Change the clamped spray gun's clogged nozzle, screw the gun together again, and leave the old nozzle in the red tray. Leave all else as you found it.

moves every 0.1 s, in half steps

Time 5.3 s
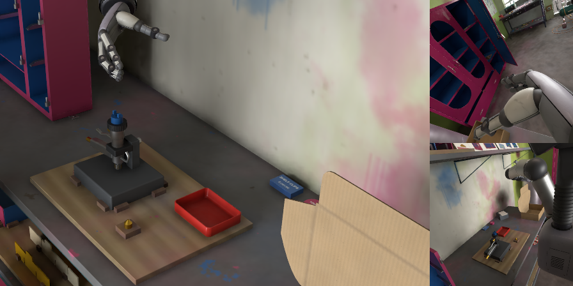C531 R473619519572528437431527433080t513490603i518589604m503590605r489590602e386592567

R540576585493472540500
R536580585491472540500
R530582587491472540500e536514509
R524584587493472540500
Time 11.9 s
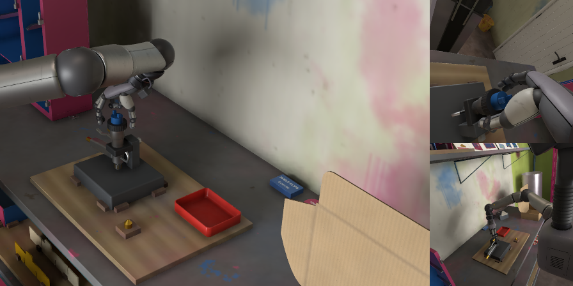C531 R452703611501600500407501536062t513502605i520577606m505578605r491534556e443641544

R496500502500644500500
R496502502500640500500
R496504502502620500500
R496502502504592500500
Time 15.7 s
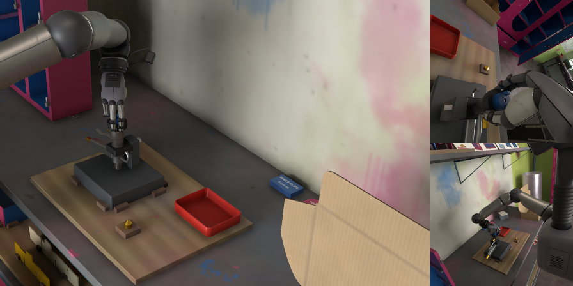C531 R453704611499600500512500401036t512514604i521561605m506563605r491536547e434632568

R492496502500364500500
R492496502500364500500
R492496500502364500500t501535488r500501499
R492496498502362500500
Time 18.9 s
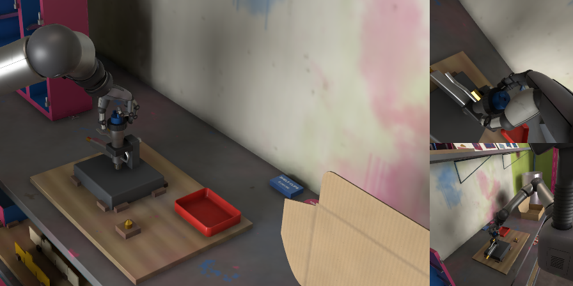C531 R452704611499600499582501557055t512505604i520573605m505574605r491534555e436624529

R498496504502636496500e497482610
R498496502500638496500
R498498500500640498500
R498498500500640498500
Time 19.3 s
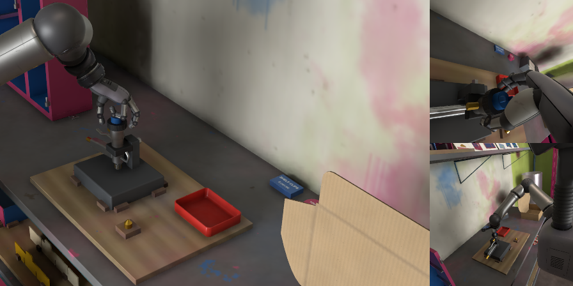C531 R452704611499600500598501482055t512505604i520573605m505573605r491534555e435622548

R496498500500638498500
R496498500500638498500
R496498500498638498500
R496498500498638498500
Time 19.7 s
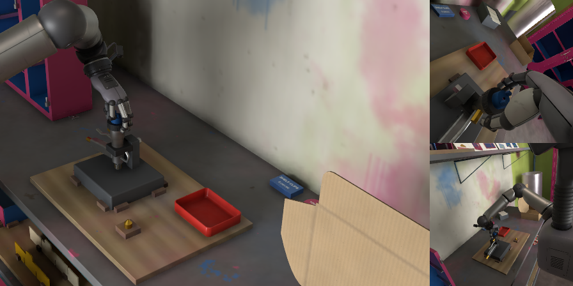C531 R452703611500600500556500417055t512505604i520573605m505573605r491534555e433626563

R496498500498636500500
R496498502500636500500
R498498500500636498500
R498498500500638498500
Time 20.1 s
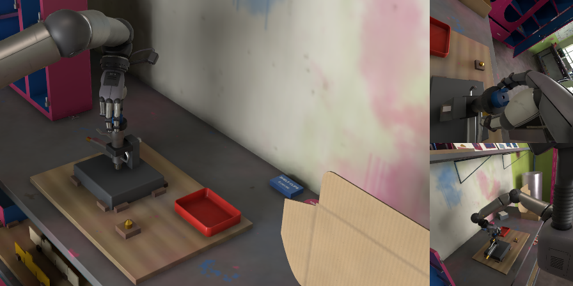C531 R452703611500600500480500402055t512505604i520573605m505573605r491534555e434633569

R498498500500638498500
R498498500500638500500
R498498500500636500500
R498498498500636500500
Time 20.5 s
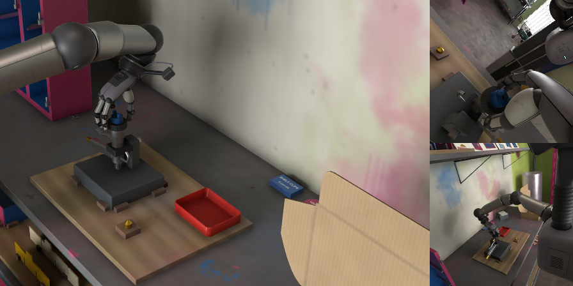C531 R452704611500600500417500445055t512505604i520573605m505573605r491534555e437638566

R496500498500638500500e534514407
R496498498500638500500e537528383
R496498500500638500500
R498496500500638500500
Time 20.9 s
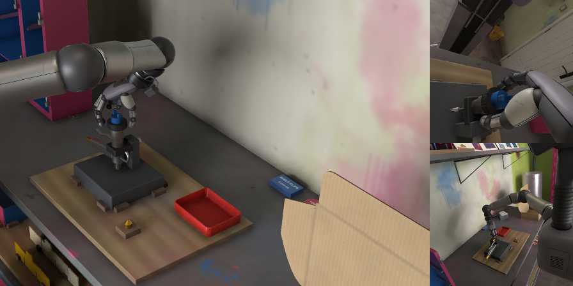C531 R452704611501600500402501520055t512505604i520573605m505573605r491534555e442641549

R498496500500638500500
R496496500500638500500
R496498500500636500500t500505500i500495500m500496500
R496498502502616502500t500507500i500492500m500492500
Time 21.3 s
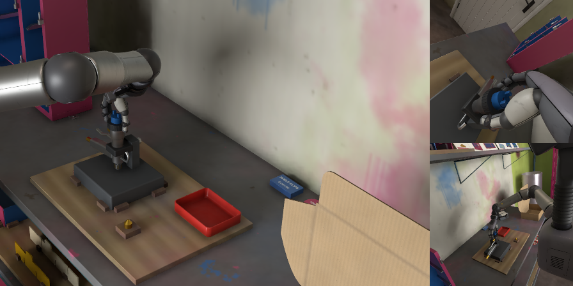C531 R452704611501600499445502583051t512507604i520571605m505571605r491534555e441637530

R496496502502590502500t501510500i500495500m500495500r500500499
R496496504502556500500t500503500i500497500r500500501
Rt500499500i500495500m500495500
Rt501513498i500493499m500493498r500500499
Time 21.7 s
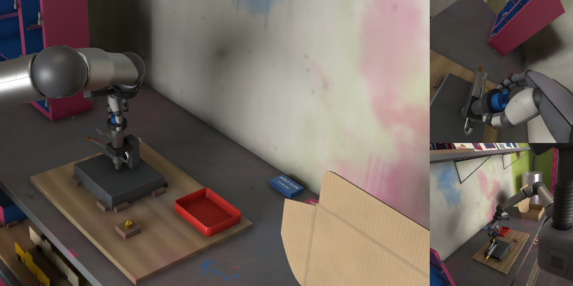C531 R452703611500600500474500597042t512510604i520564605m505565605r491534556e438632525

R498500502500498500500t503528494i499488498m500488497r500500497
R498498500500478500500t504536490i499486497m499486496
R498498502500454500500t504532491m499488496r500500498
R498498502500420500500i498485497m500486496r500500498
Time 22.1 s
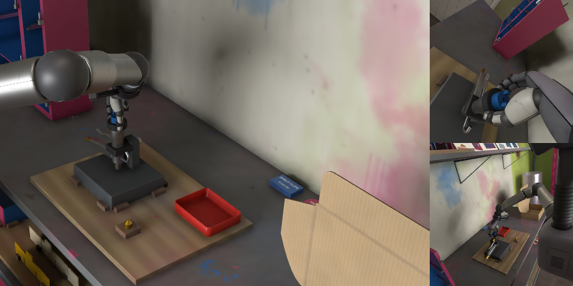C531 R452703611500600500461500592037t512514604i520563605m505563605r491534553e439633525

R498498502500390500500t503526493i498487498m500488497r500500498
R496498502500370502500t501522495i499490498m500490498r500500498
R496498504500362502500t500517497i499492499m500492499r500500498
R496498504500360502500t499513498i500493499m500494499r500500498
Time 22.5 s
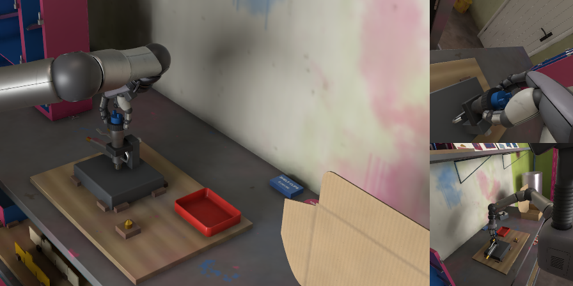C531 R452703611501600499410501544038t514513605i520564605m505564605r491534550e443640538

R496498502500360502500t498510498i500495499m501496499r500501498
R496498502500360502500t498509499i500496500r500501498
R496498502500362502500i499495499
R496498502500362502500t498514498i499493499m500494499r500501499
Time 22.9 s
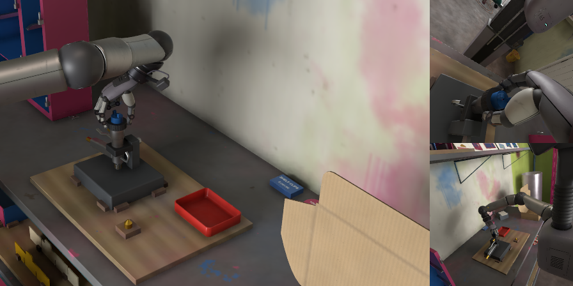C531 R452703611500600500406500467039t513513605i520564605m506564605r491535548e441643556

R496498502500362500500t498516497i499491498m500493498r500501499
R496498504500360500500t498517497e472474561
R496498504498360498500e465448549
R498496504498360498500t498516497e463432537
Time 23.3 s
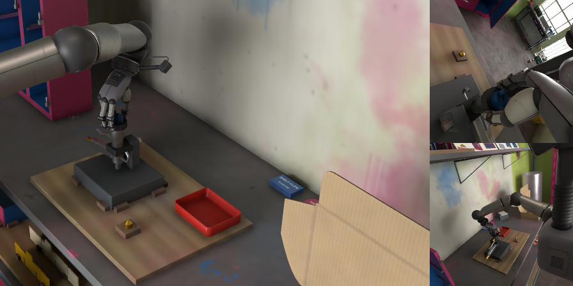C531 R452703611500600501457500410038t513514605i520564605m506564605r491536547e437640567

R498496502498360500500m499492498
R498498502498360500500
R498498502500360500500
R496498502500360500500e493446460
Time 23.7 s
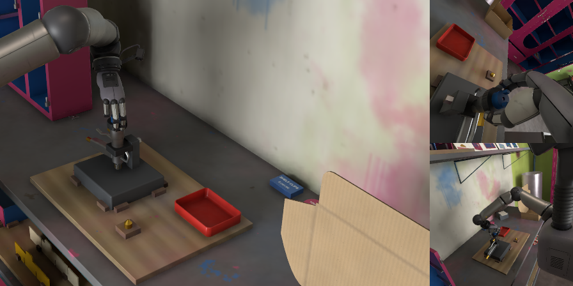C531 R452703611500600500524500403038t512514604i520565605m505564605r491536547e434630567

R496498502500360500500
R496498502500360500500
R496498502500360500500
R496498502500360500500
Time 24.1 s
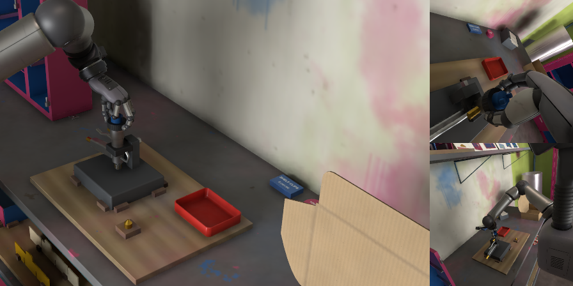C531 R452703611500600500591500459038t511514604i520564605m505565605r491536547e434623557

R496498502500362500500
R496498502500362502500
R496498502500362502500
R496498502500362500500
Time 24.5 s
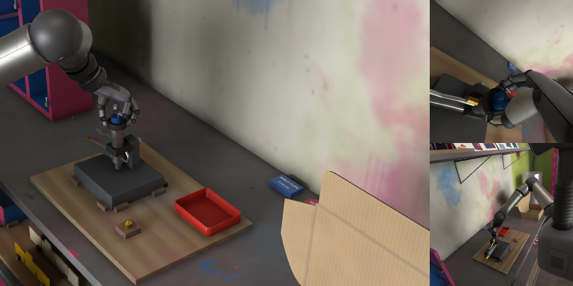C531 R452703611499600500593501536038t510514604i520564605m505564605r491536547e435621539

R496498502500366500500t502516497e503530394
R496498502500384500500
R496498502502408500500t502512498i499493499m500493498
R496498502502442500500t500504500i500498500m500498500
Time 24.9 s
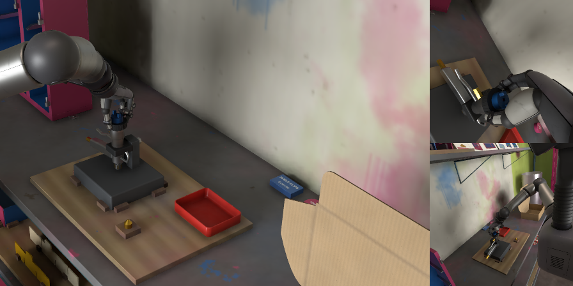C531 R452703611500600500554501584038t511513604i520564605m505564605r491536547e436625525

Rt500499500i500501500m500501500
Rt500498500i500502500m500502500
Rt500497500i500503500m500503500
Rt500497500i500504500m500504500
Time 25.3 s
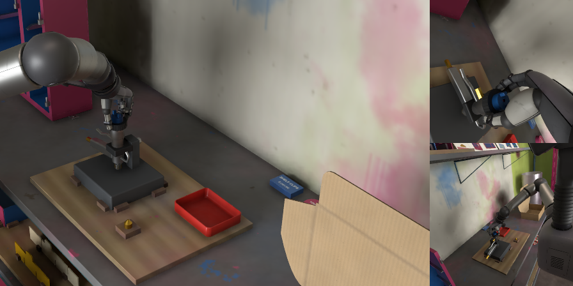C531 R451703611500600500547500588044t511510605i520567605m505567605r491536547e435626524

Rt501494500i500507500m500507500r500499504
Rr500498505
Rt502497500r500498506
Rr500499504
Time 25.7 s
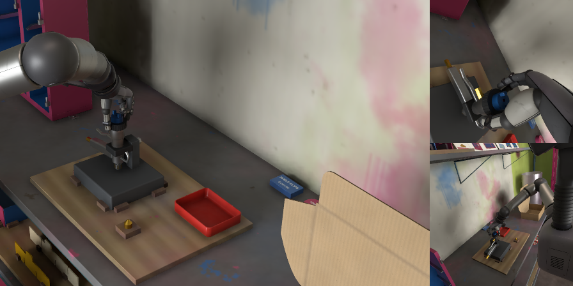C531 R451703611500600500547500588055t512505605i520573605m505573605r491534553e435626524

Rm501500500r500500503
R500500500r500500502
hold
hold
hold
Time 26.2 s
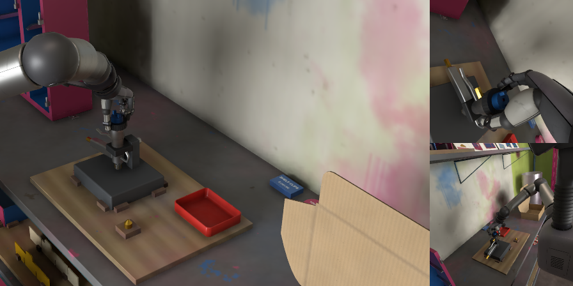C531 R452703611500600500547500588055t513505605i520573605m506573605r491534555e435626524

hold
R498498500500522500500
R498498500500546498500
R498498502500582498500
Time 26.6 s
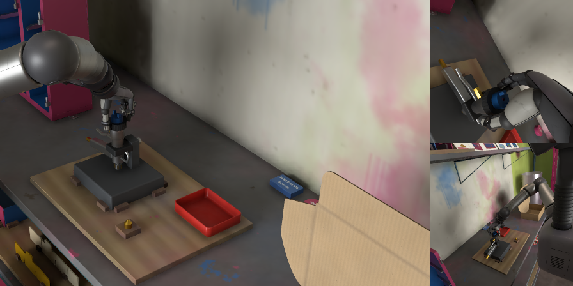C531 R452703611499600500560501580055t513505605i520573605m506573605r491534555e435625525

R498498502500610498500
R498498504500628498500e502480594
R498498502500636498500
R498498502500638498500
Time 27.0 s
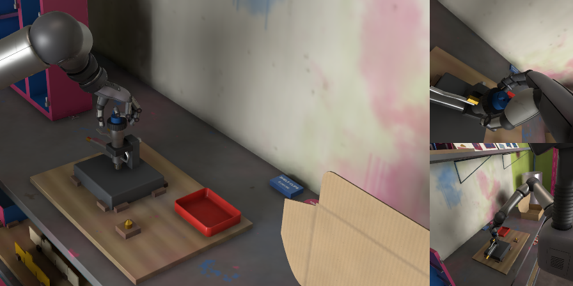C531 R452703611499600499598501522055t513505605i520573605m506573605r491534555e436622538

R498496500500640496500
R498496500500640496500
R496498502500638498500
R496498502500638498500
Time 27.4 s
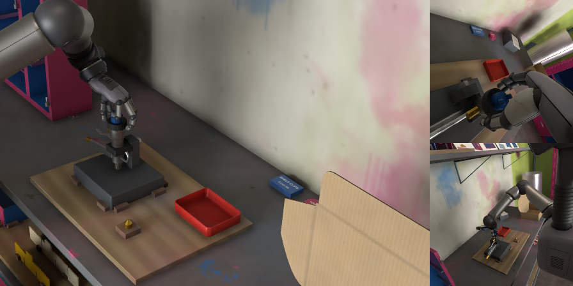C531 R452703611500600500584500445055t513505605i520573605m506573605r491534555e434622556

R496498500500636498500
R496498500498638498500
R496500500500636500500
R496500500500638500500
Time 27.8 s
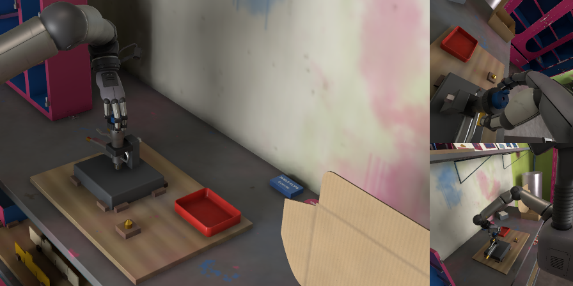C531 R452703611500600500520500402055t513505605i520573605m506573605r491534555e433629567

R496498500500636500500
R498498500500638500500
R498498500500636500500
R498498500500638498500
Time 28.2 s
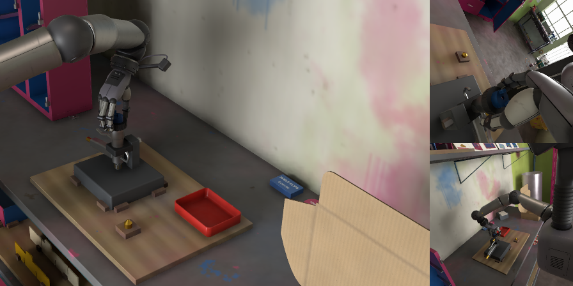C531 R452703611500600500444500417055t513505605i520573605m506573605r491534555e435636569

R498498498498638500500
R498498498498638500500e528512435
R498500498498638500500e536522409
R496500500500638500500e535524383
